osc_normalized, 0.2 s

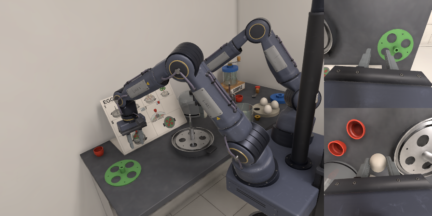R 458 -19 98, 0 0 -100, -44 90 0, 42. L 462 400 142, 0 0 -100, 15 99 0, 36. Camera -281 753 688, 74 -51 -44, -62 -77 -15

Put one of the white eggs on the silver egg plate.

[0.073, 0.284, 0.002, 0.001, 0.004, -0.065, 0.31, 0.000, 0.000, 0.000, 0.000, 0.000, 0.000, 0.35]
